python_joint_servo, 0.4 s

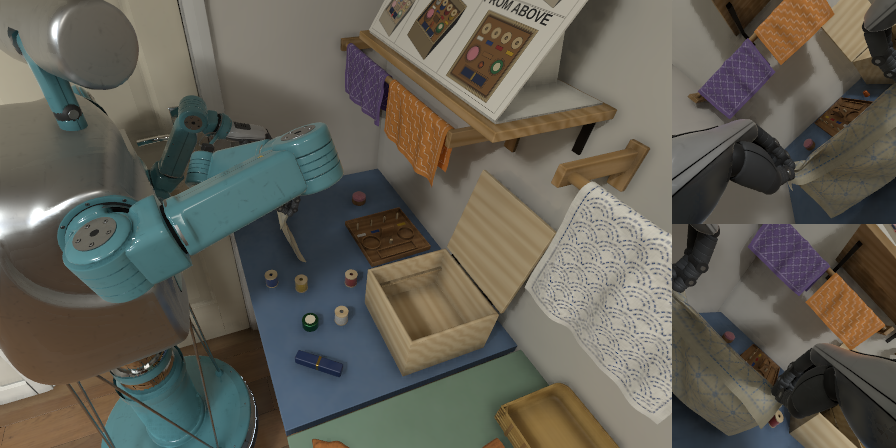R joints 111 3 -113 128 -131 106 -42, 416 -22 191, 29 -6 -96, 94 -20 29, 0, tips 14 49 120, 22 52 124, 5 55 125. L joints 22 14 -10 142 13 -97 11, 461 179 204, 28 -6 -96, -94 20 -29, 0, tips 15 -46 122, 21 -55 125, 5 -51 123. Torso joints 276. Base. Camera 119 -704 807, 41 63 -67, 85 -53 2
right.servo_j([1.930, 0.058, -1.973, 2.230, -2.281, 1.847, -0.731])
right.gripper.move(0.000)
right.move_thumb(0.014, 0.049, 0.120)
right.move_index(0.022, 0.052, 0.124)
right.move_middle(0.005, 0.055, 0.125)
left.servo_j([0.379, 0.239, -0.177, 2.482, 0.229, -1.695, 0.200])
left.gripper.move(0.000)
left.move_thumb(0.015, -0.046, 0.122)
left.move_index(0.021, -0.055, 0.125)
left.move_middle(0.005, -0.051, 0.123)
torso.move(0.276)
base.move(0.000, 0.000, 0.000)

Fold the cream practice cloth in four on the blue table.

right.servo_j([2.042, 0.055, -1.978, 2.245, -2.247, 1.840, -0.722])
right.move_thumb(0.019, 0.074, 0.105)
right.move_index(0.020, 0.032, 0.114)
right.move_middle(0.005, 0.043, 0.118)
left.servo_j([0.457, 0.225, -0.175, 2.494, 0.225, -1.707, 0.206])
left.move_thumb(0.020, -0.075, 0.105)
left.move_index(0.020, -0.031, 0.113)
left.move_middle(0.005, -0.044, 0.119)
torso.move(0.277)
